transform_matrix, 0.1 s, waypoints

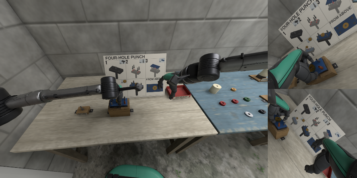R 472 -128 181, 1 0 -100, 88 48 0, 65, tips 15 7 124, 24 87 125, 6 87 125, -10 40 66, -21 39 60. L 451 114 119, 0 0 -100, -98 -21 0, 22, tips 14 -21 124, 15 -72 125, 6 -44 74, -10 -40 65, -22 -39 59. Base. Head 5 37. Camera 142 7 516, 71 6 -70, 8 -100 -1
right matrix: -0.481 0.877 0.006 0.472 0.877 0.481 -0.003 -0.128 -0.006 0.004 -1.000 0.181; gripper: 0.065; thumb: 0.015 0.007 0.124; index: 0.024 0.087 0.125; middle: 0.006 0.087 0.125; ring: -0.010 0.040 0.066; little: -0.021 0.039 0.060
left matrix: 0.212 -0.977 0.001 0.451 -0.977 -0.212 0.000 0.114 0.000 -0.001 -1.000 0.119; gripper: 0.022; thumb: 0.014 -0.021 0.124; index: 0.015 -0.072 0.125; middle: 0.006 -0.044 0.074; ring: -0.010 -0.040 0.065; little: -0.022 -0.039 0.059
base: 0.000 0.000 0.000
head: 0.079 0.649

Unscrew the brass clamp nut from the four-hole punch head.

right matrix: -0.475 0.880 0.012 0.472 0.880 0.475 0.003 -0.128 -0.003 0.012 -1.000 0.181; gripper: 0.066; index: 0.024 0.088 0.125
left matrix: 0.189 -0.982 0.002 0.430 -0.982 -0.189 -0.001 0.102 0.001 -0.002 -1.000 0.119; thumb: 0.013 -0.020 0.124; index: 0.016 -0.072 0.125; middle: 0.006 -0.044 0.073; ring: -0.010 -0.040 0.066; little: -0.021 -0.039 0.059
head: 0.072 0.650
